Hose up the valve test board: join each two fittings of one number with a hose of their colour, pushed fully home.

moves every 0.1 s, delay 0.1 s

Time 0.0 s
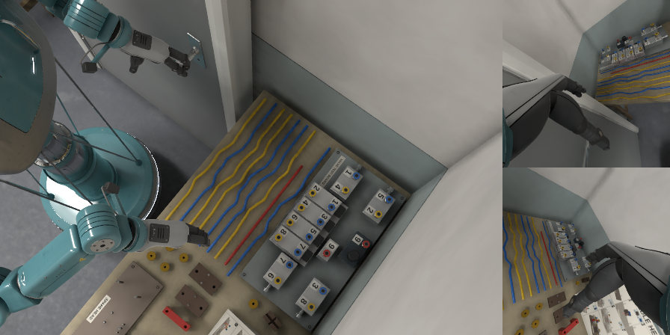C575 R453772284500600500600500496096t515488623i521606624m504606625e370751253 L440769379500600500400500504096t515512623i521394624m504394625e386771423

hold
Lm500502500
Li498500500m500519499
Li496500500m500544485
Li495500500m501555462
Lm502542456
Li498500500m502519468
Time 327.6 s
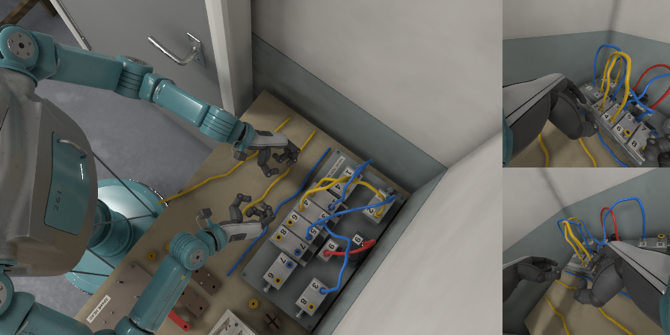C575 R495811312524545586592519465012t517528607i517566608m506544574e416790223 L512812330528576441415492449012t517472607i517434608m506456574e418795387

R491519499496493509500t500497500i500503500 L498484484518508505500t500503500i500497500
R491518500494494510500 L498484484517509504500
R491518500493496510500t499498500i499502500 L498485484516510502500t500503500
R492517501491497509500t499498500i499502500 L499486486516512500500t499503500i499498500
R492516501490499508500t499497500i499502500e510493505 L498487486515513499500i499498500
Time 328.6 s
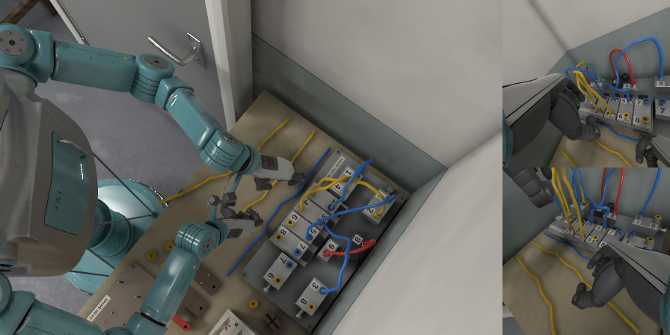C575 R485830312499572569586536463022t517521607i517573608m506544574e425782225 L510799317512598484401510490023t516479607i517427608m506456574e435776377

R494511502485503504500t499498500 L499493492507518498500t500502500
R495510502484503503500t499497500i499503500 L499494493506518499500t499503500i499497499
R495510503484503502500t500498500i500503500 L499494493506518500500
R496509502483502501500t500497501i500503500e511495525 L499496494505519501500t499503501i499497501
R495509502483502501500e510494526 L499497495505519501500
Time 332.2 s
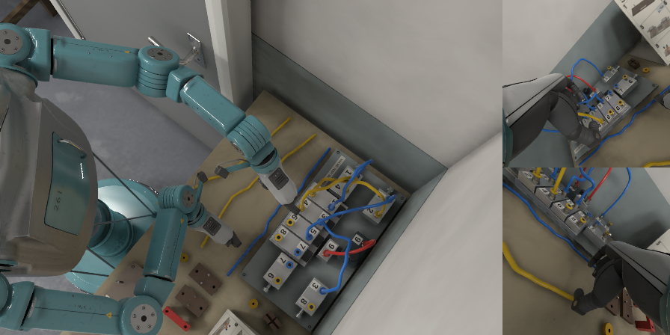C575 R473844293500600500578500438034t515513611i515581612m506544574e432781243 L509796311500600500428500570035t515488611i515419612m506456574e441764376

R506500462
R505502469
R504504476
R502503487
hold
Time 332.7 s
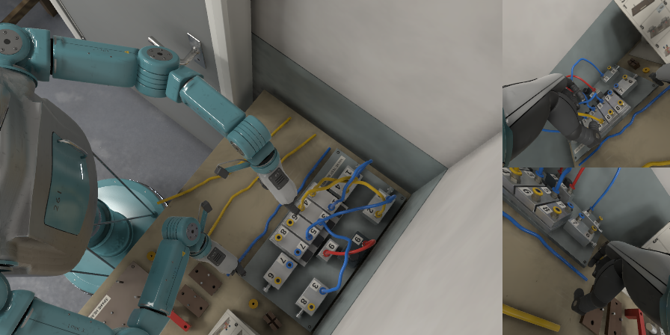C575 R475844277500600500578500437034t515513611i515581612m506544574e429778227 L508796311500600500428500570035t515488611i515419612m506456574e441764376

R500500500
hold
R500501501
R502505506
R503509510e504502513
R503513510
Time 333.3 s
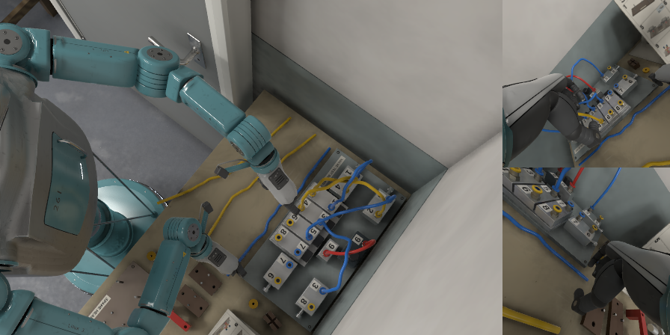C575 R476846278500600500578500437034t515513611i515581612m506544574e429779227 L508796310500600500428500570035t515488611i515419612m506456574e441764376

R502514506
R501513503
R500510501
R499507501
R498504501t501502496i501497496
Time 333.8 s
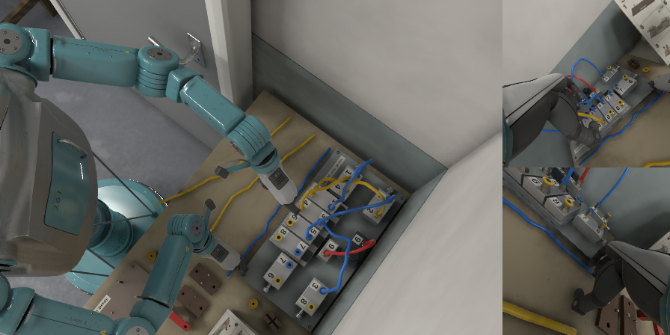C575 R477852280500600500578500437034t515513611i515581612m506544574e429781232 L508796311500600500428500570035t515488611i515419612m506456574e441764376

R496502503t500502500i500498500
R494501505t500504499i500496499m500500498
R493501506t500505499i500495499m500500497
R493501505t501504498i501496498m500500497
R497500502m500500497
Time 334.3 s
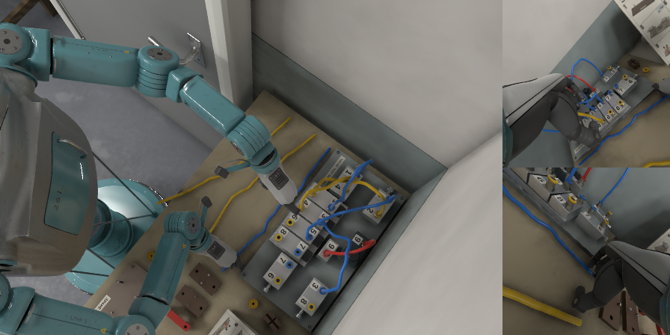C575 R474853283500600500578500437026t515518609i516575609m506544571e428783233 L508796311500600500428500570035t515488611i515419612m506456574e441764376

R502499499t501504497i501497497
R504501498t500499498i500501499m500500504
R502503498i500499500
R501503499t500498500
R501502499t500502499i500496499m501500500
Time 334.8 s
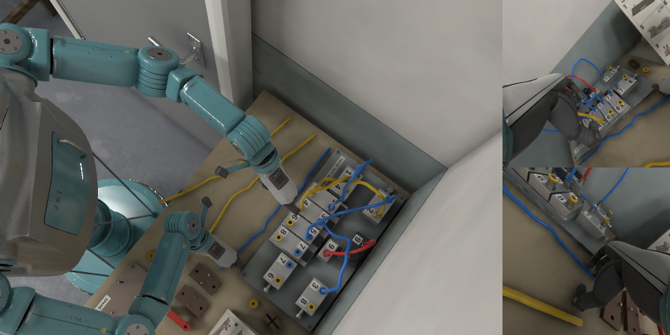C575 R474853282500600500578500438025t516518606i516574608m506544574e428783233 L508796311500600500428500570035t515488611i515419612m506456574e441764376

R502502498t500502500i500498500m501500500
R503502498t501504500i501495500m500500501
R504502497500501500500m500500501
R504502497t501506500i501495500
R504502497t500504500i500495500
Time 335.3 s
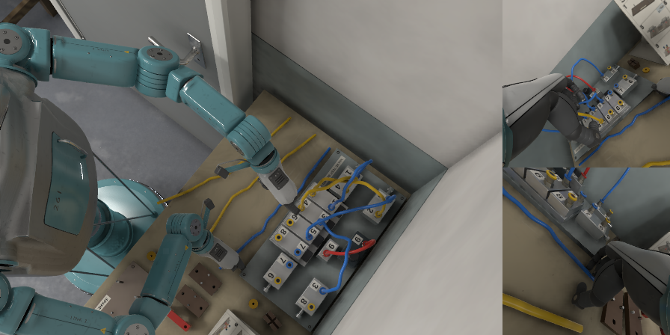C575 R476854281500600500578500437019t517522606i517569608m506544575e428783233 L508796311500600500428500570035t515488611i515419612m506456574e441764376

R504502496t500506500i500495500
R504502497t500507500i500496500
R504502497t500502499i500497499m500500499
Rt501505498i501493498m500500497
Rt502508496i502491496
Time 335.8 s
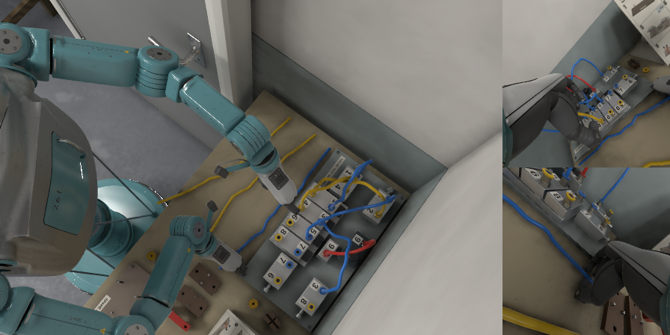C575 R478855280500600500578500437008t517530606i518561606m507544574e428783233 L508796311500600500428500570035t515488611i515419612m506456574e441764376

Rt501508497i501491497m500500497
Rt501507498i501493498m500500497
R500500500t501506499i501494499m500500497
R500501500t501507498i501493498m500500497
Rt500508497i501492497m500500497
